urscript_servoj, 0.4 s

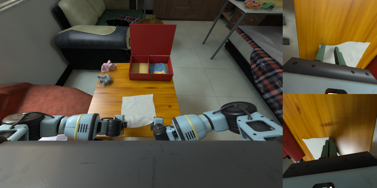R joints 86 25 -118 110 6 -80 25, 391 -100 560, 57 -1 -82, -82 2 -57, 2. L joints 79 35 -102 113 20 -74 4, 380 128 561, 35 -1 -94, 94 -1 35, 29. Torso joints 331. Base. Head 0 58. Camera 207 0 1217, 53 0 -85, 0 -100 0
servoj([1.5012, 0.4427, -2.0546, 1.9268, 0.1075, -1.3987, 0.4326]) # right
rq_move(250) # right
servoj([1.3834, 0.6116, -1.7791, 1.9729, 0.3547, -1.2979, 0.0704]) # left
rq_move(187) # left
set_torso([0.331])
set_base([0.000, 0.000, 0.0000])
set_head([-0.0008, 1.0139])

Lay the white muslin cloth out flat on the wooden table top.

servoj([1.5024, 0.4438, -2.0535, 1.9272, 0.1090, -1.3979, 0.4313]) # right
rq_move(243) # right
servoj([1.3817, 0.6116, -1.7802, 1.9723, 0.3548, -1.2978, 0.0702]) # left
rq_move(186) # left
set_base([0.000, 0.000, -0.0001])
